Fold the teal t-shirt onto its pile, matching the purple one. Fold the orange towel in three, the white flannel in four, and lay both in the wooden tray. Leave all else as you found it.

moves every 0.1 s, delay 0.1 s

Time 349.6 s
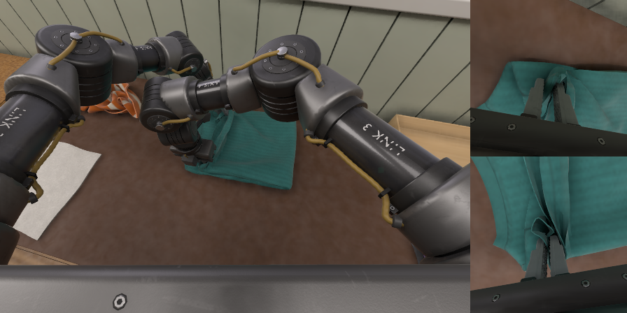C557 R475650340513597520597492476020e521561322 L489650392533593517592471474020e433561331 E500557

R496499501e501510498 L495496502
R496500501500500501500e501506499 L494497501500500500500
R489498502501500504500e499506499 L489496503
R483495504503499506500e502504500 L484494505
R482491504504499508500e506497503 L480490505
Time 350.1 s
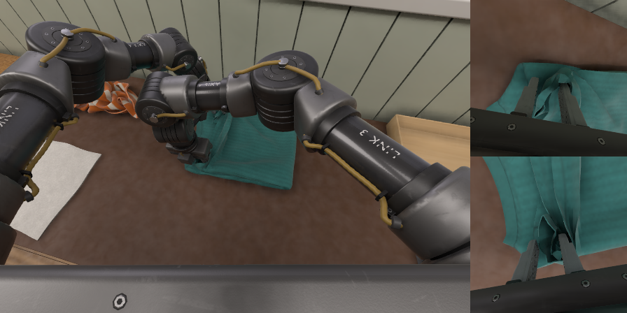C557 R470650341509597522597497477031e521565321 L484649393534593517592471475031e430560331 E500557

R486486502504499510503e512489508 L480485503500500500503
R493479500504499509500e515478510 L482478500
R500474497504499507500e516472510 L485475498
R504471495503499506500e515467509 L489473498
R506471494502499505500 L492474497
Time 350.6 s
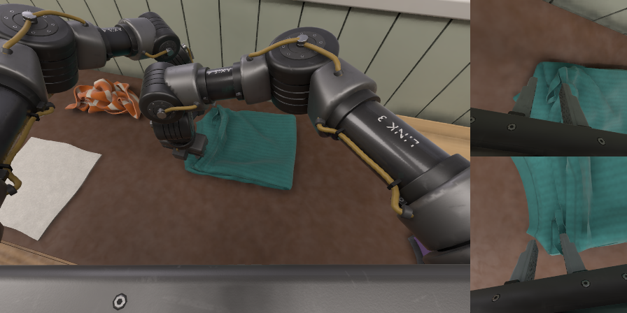C557 R467639341495596528597512479034e528554325 L475638393534593517592471474034e421552331 E500557

R508476495501500503500e513466504 L495479496
R508482496501500502500e509472502 L498484497
R505490498 L499492498
hold
L500500500
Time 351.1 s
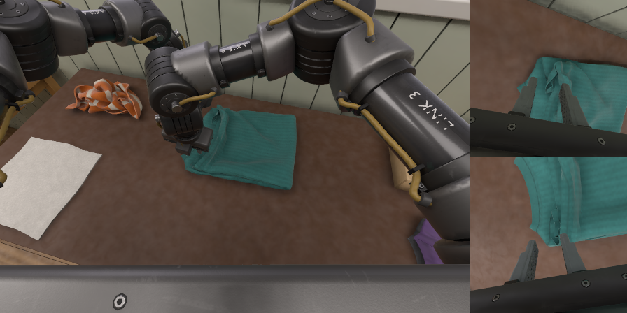C557 R470631339491595530597515479034e532544327 L474631392534593517592471475034e418547330 E500557

hold
hold
B496500500
B485500500
B469500500
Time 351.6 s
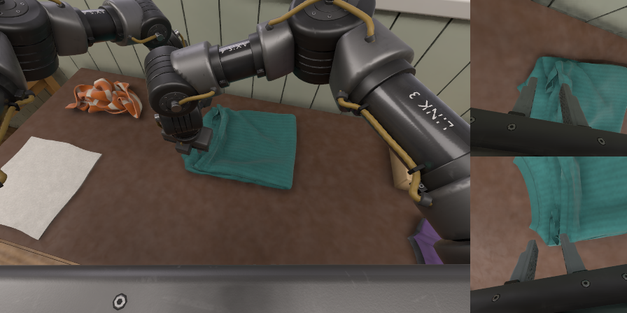C558 R470632338491595529597515479034e532544325 L474632391534593516592471475034e418547328 E500557

B456500500
B449500500
B447500500
B451500500
B462500500
